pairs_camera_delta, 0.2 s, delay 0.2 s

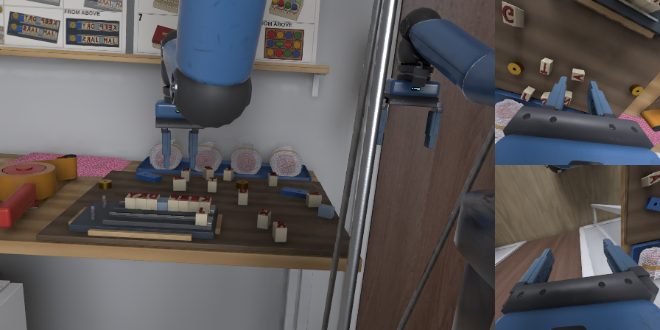R 326 -52 867, -6 97 25, -100 -7 4, 94. L -140 -7 858, -5 96 26, -98 -1 -18, 41. Base. Camera 288, 6 -97 -25

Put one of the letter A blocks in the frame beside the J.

R: position x=+0 y=+0 z=+1 | L: position x=-1 y=+28 z=+9 rotation rx=-0.1 ry=+1.6 rz=+0.4 | base forward=+0 left=+0 turn_left=+0.0
